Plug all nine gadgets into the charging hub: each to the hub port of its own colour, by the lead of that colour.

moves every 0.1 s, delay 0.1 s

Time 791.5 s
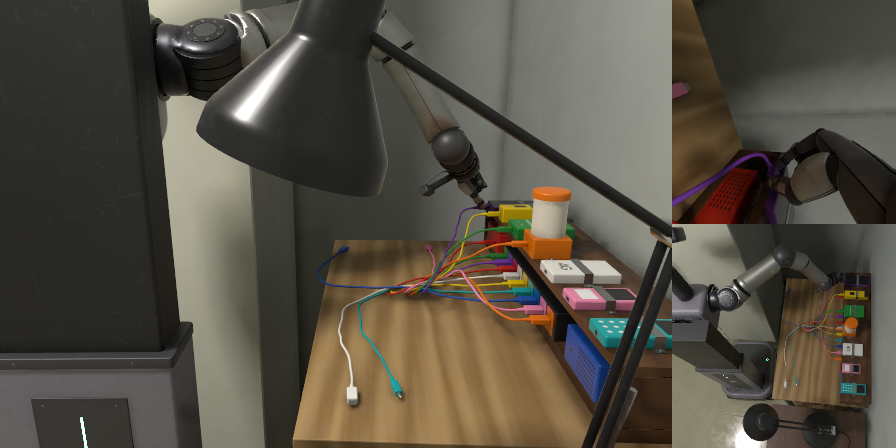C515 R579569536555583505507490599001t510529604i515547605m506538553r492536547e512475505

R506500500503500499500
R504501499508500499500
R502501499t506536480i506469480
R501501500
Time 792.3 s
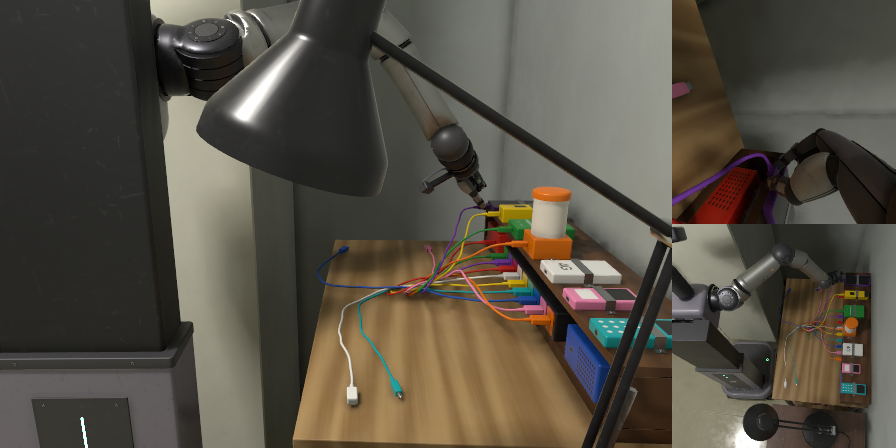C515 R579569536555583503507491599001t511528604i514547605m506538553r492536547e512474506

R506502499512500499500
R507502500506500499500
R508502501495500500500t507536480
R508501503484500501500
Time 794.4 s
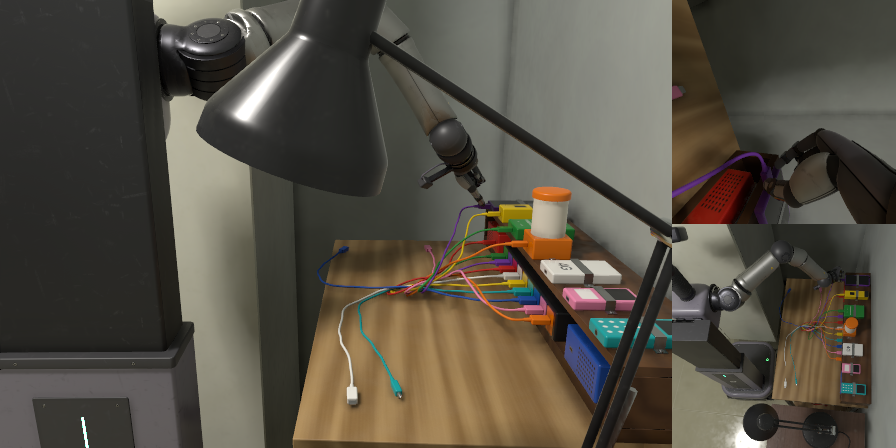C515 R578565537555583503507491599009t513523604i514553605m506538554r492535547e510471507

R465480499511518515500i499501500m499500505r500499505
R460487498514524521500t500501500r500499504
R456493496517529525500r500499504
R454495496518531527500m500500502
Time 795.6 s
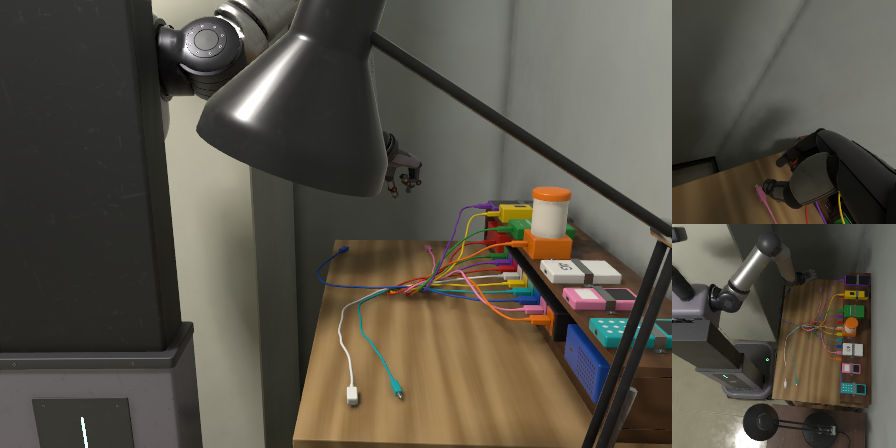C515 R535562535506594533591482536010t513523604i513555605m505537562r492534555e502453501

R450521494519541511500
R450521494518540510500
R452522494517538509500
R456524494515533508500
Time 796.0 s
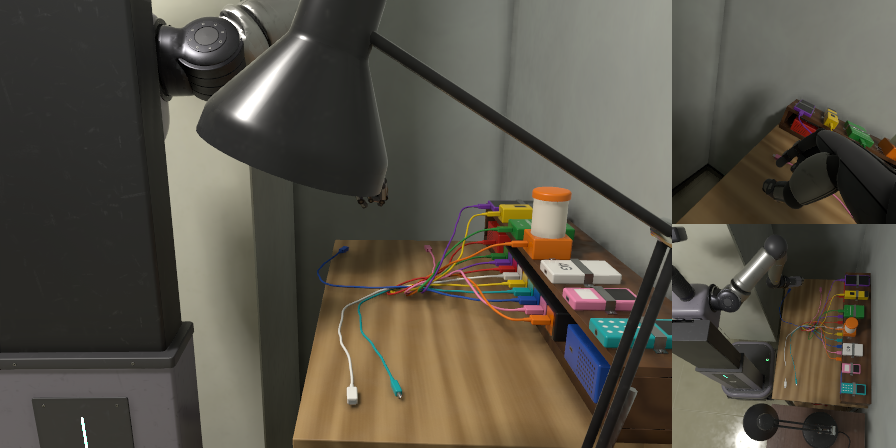C515 R519568535513586549599490490010t513523604i513555605m505537563r492534555e506461505

R463529495511524506500
R471534497507515504500
R477536499
R482533500
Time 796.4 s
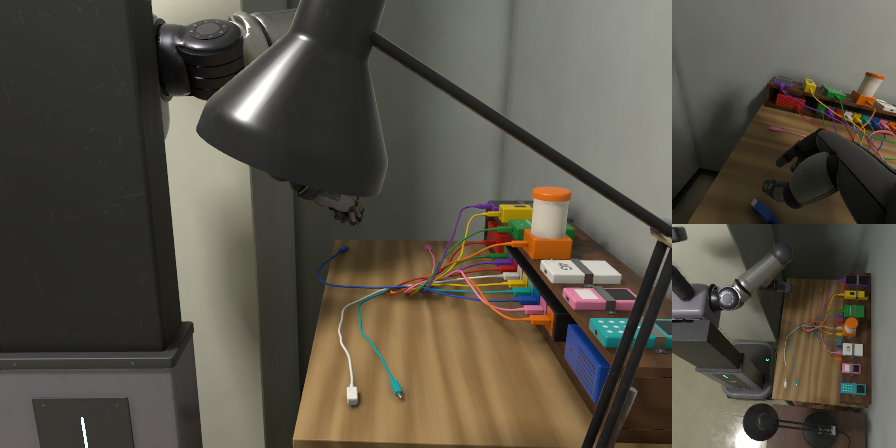C515 R508578534522581554593499463010t513523604i513555605m505537563r492534555e510478510

R488524499
R493513499
hold
hold
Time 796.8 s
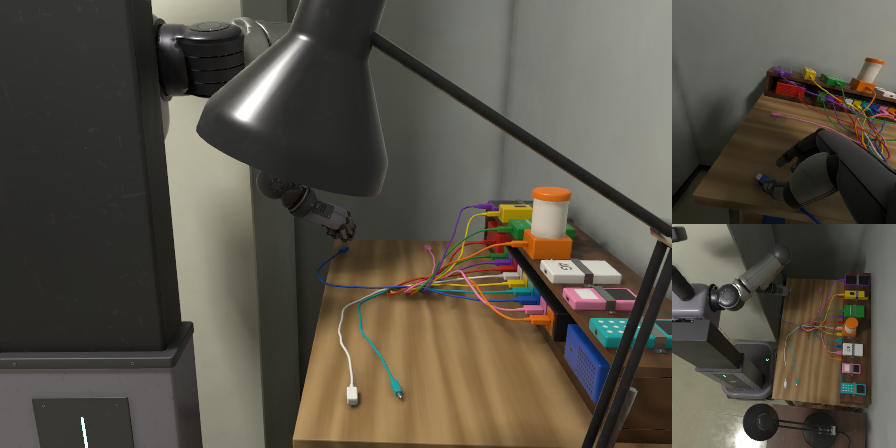C515 R505585534522581554593500462010t513523604i513555605m505537563r492534555e507487516

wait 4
R499499499
hold
hold
R499506499
R499513499
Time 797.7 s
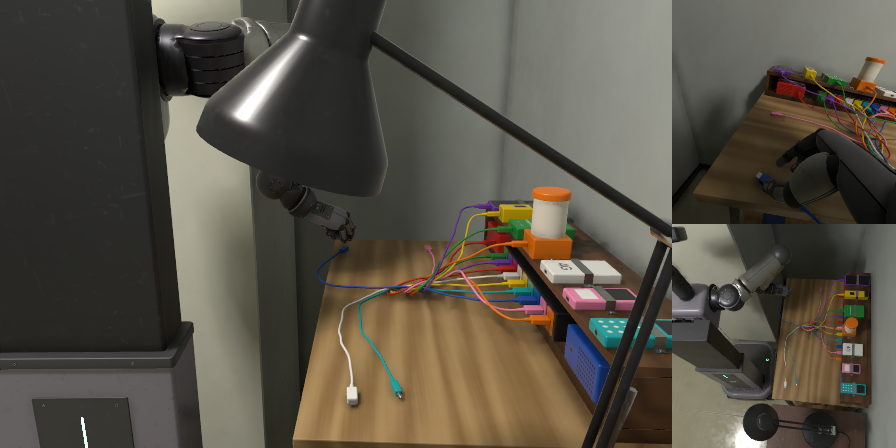C515 R505585534522581555593500463010t513523604i513555605m505537563r492534555e507487516

R499518499
R499518499
R499512499
hold
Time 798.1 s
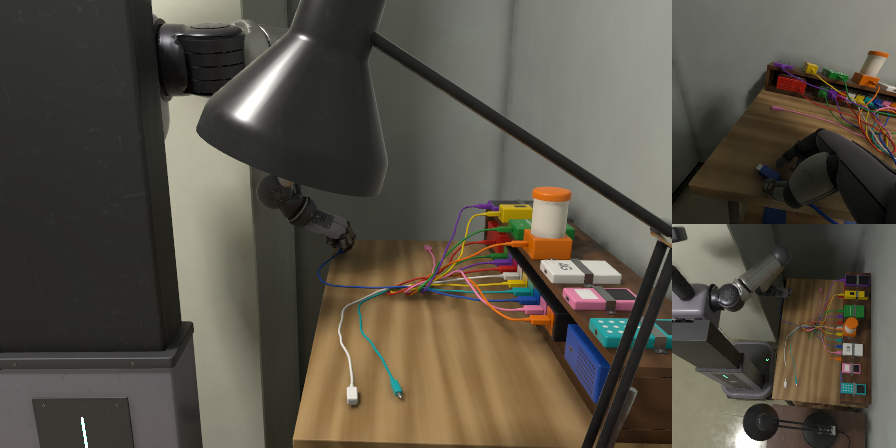C515 R505591533522581554593500462010t513523604i513555605m505537563r492534555e506492518

hold
hold
hold
R502500499500504500500
R504500497500507500500
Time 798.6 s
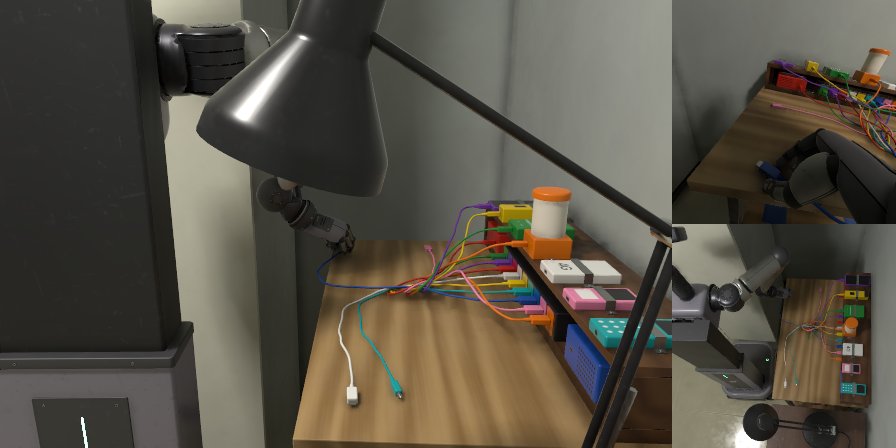C515 R505592533522581555593500462010t513523604i513555605m505537563r492534555e505493518

R506500496500510500500
R507500495500510500500
R507500495500511500500
R506500495500510500500
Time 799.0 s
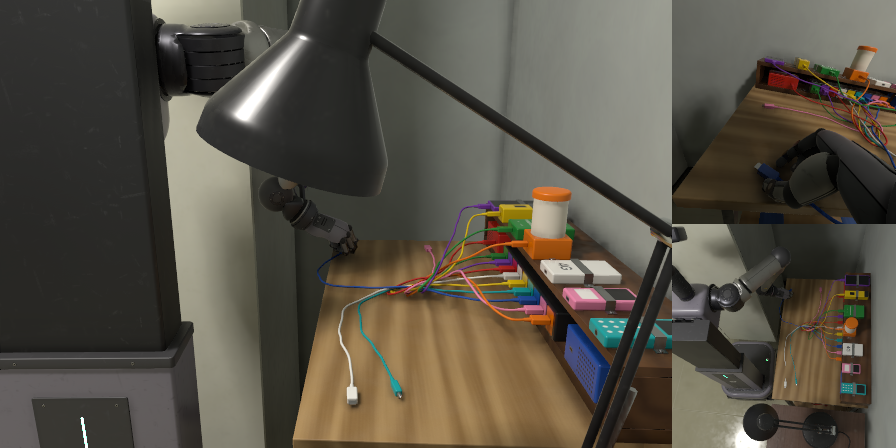C515 R507592532527581552589500453010t513523604i513555605m505537563r492534555e506493517

R504500496
R502500497500504500500
hold
Rt499501500i500501500
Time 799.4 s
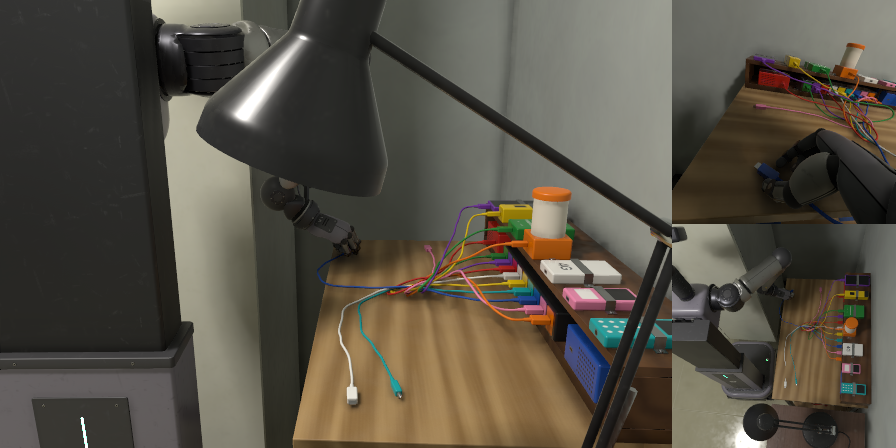C515 R508592531531581550585500447011t513523604i513555605m505537563r492534555e507493516

hold
hold
Rt498501500
hold
R498500500500505500500
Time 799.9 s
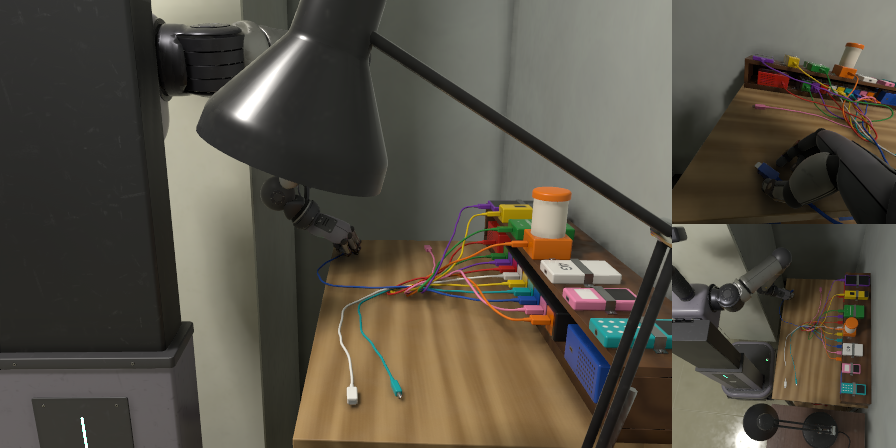C515 R509592531531581550584500446011t513522605i513556605m505537563r492534555e507493516

R496500501500510500500
R495500502499515499500
R495500503499517499500
R496500503499514500500t498500500
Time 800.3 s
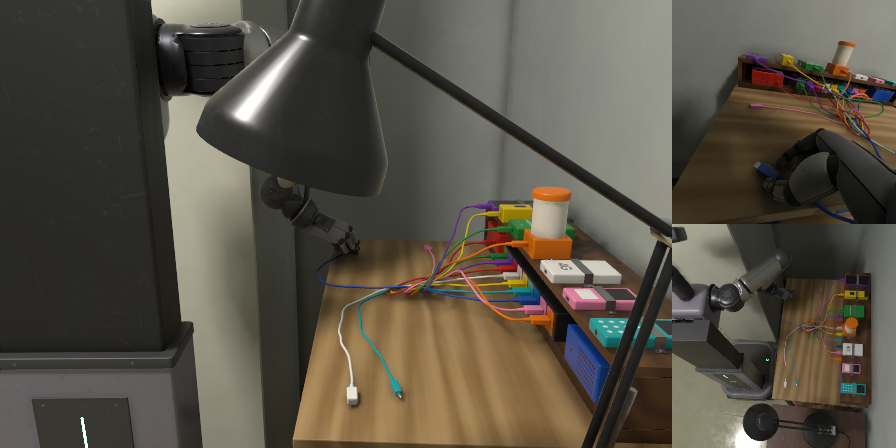C515 R508592531535581547580500440010t513524605i513556605m505537563r492534555e507494517

hold
R499500501500504500500
Rt498497500
hold
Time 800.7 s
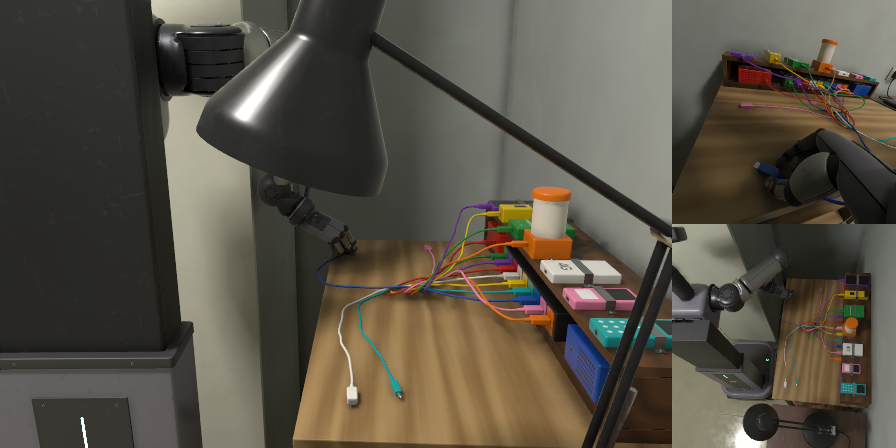C515 R507592531540581542572500431008t512526604i513556605m505537563r492534555e506495518

hold
R499501501t500503500i500496500
R499503501
Ri500496500
Rt500503500i500495500
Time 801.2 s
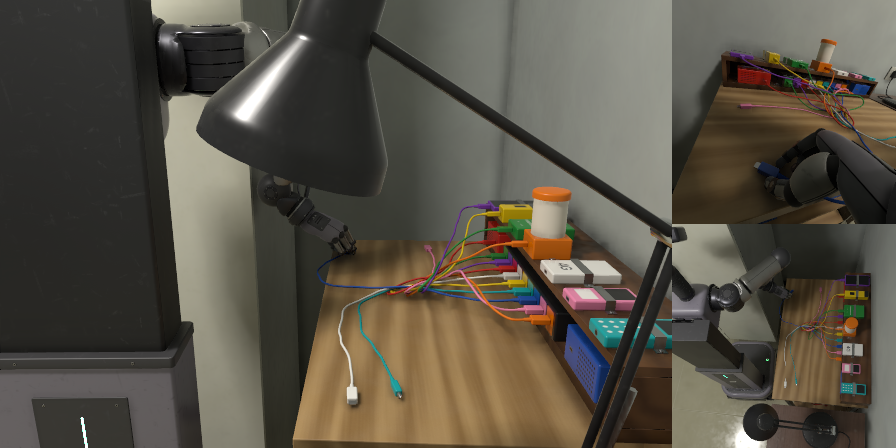C515 R507592531541581542572500430006t513527604i513553605m505537563r492534555e506495518

hold
R500500501t499503500i500495500
R501491501501499500500t499501500i500497499
R503479501t500508498i501491497m500500498r500500499
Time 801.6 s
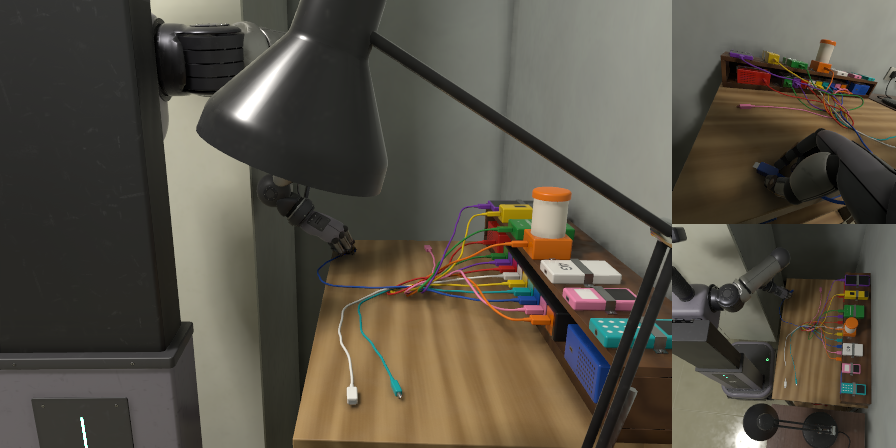C515 R507592531541581542572499430004t513528604i513551606m505537563r492534555e506495518

R504466500t502514495i503486494m500500497r500500497
R505457498t501509497i501492497
R508455493500502500500t501507498i501494498m500500497e522471468
R513458486500503500500m500500497r500500498e525475460
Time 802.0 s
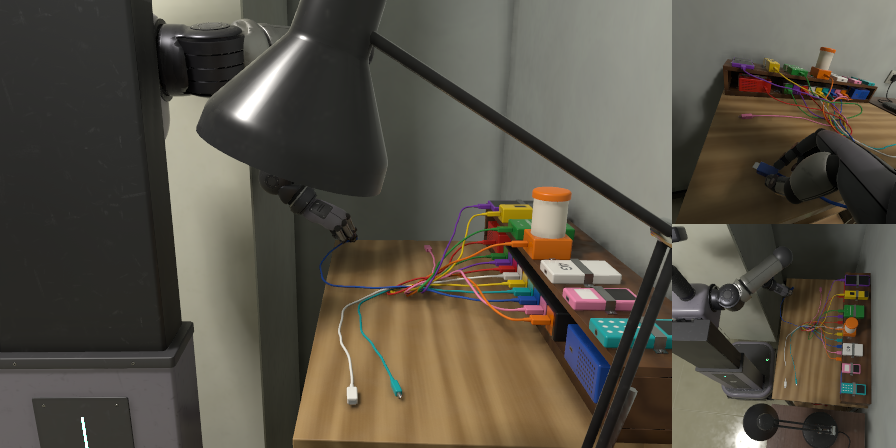C515 R509584531541581543572500431002t513528604i514549605m505537560r492534553e509489514

R522465471500507499500t501508497i501492497r500500498e529482449
R530473457500509499500t501510497i501490497m500500497r500500498e529485440
R534481446500511500500t501512496i502489496r500500498e517476450
R536485441500512500500t501514495i502487495m500500498r500500498e504463464
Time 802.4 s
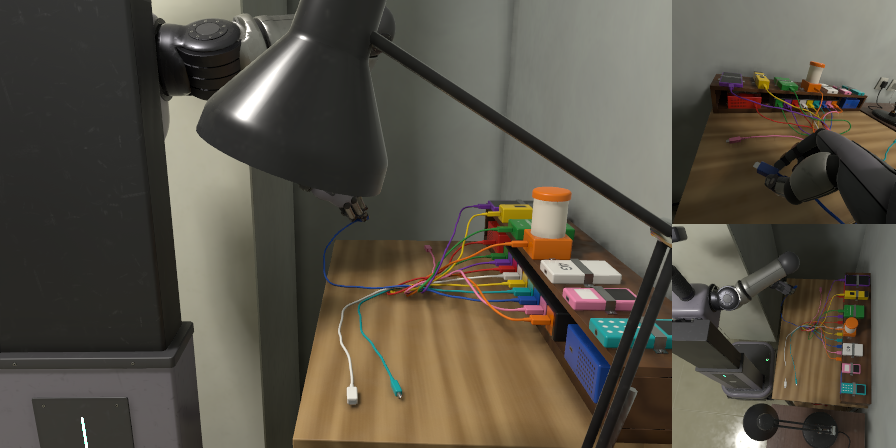C515 R515571524544580540568500427002t513528604i513549605m505537557r492534551e518481499

R537486439500514500500t502515494i503486494m500500498r500500498e492452479
R540484438500515499500t502516494i503485494m500500498r500501498e480446495
R541484437500515499500m500500498e471447509
R542483437500515499500m500501498e467454518
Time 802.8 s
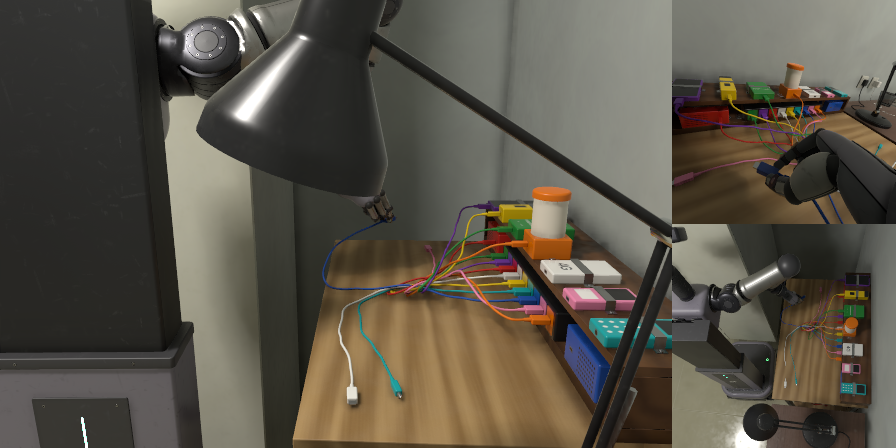C515 R527567505548581534558501419001t513529604i514549605m505537555r492534548e517468489

R542483438500515499500e470466519
R541484437499515500500r500501499e478477514
R538487436499515500500e490488503
R534492434499515500500e500497495
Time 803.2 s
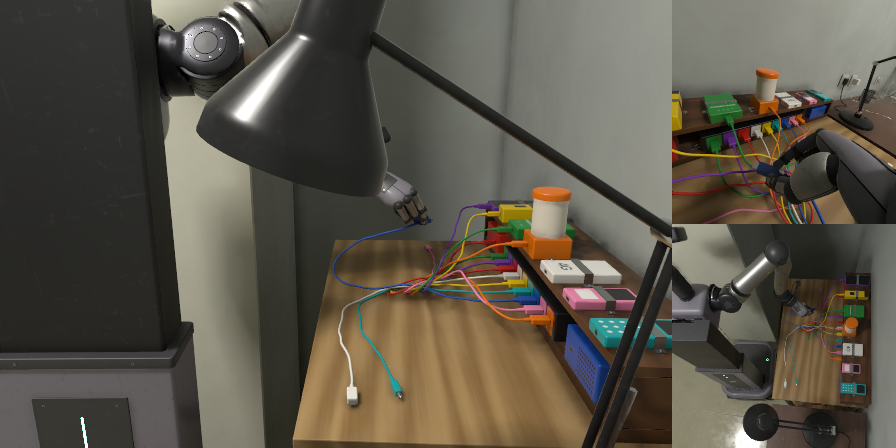C515 R540563485553581527544501410002t513529604i515549605m505538553r492535548e508456494

R529497432500515500500e507507496
R524503430500515500500e513515494
R519508428499515499500t502510497i500490497e520520487
R514513428499515499500t503512496i501488496
